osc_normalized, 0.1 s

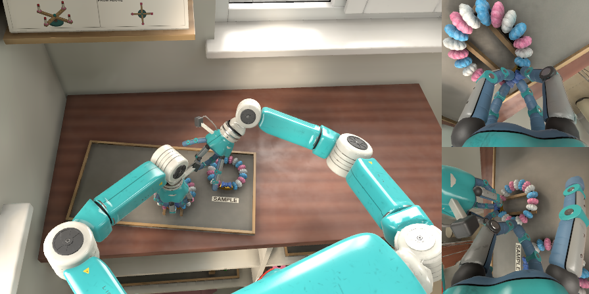R 542 9 107, -7 73 -68, 7 -68 -73, 0, tips 0 -6 122, 86 0 116, 0 5 122, -86 0 117. L 486 110 55, 0 0 -100, -43 -90 0, 27, tips 0 19 123, 11 0 122, 0 -21 122, -11 0 123. Base. Camera -18 250 1080, 50 -28 -82, -43 -90 4

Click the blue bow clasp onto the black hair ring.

[0.002, 0.045, -0.072, 0.000, 0.000, 0.000, 1.00, 0.000, 0.000, 0.000, 0.000, 0.000, 0.000, 0.000, 0.000, 0.000, 0.000, 0.000, 0.000, -0.003, 0.002, -0.002, 0.000, 0.000, 0.000, 0.52, 0.000, 0.008, 0.001, 0.014, 0.000, 0.001, 0.000, -0.015, 0.001, -0.012, 0.000, -0.003, 0.000, 0.000, 0.000]
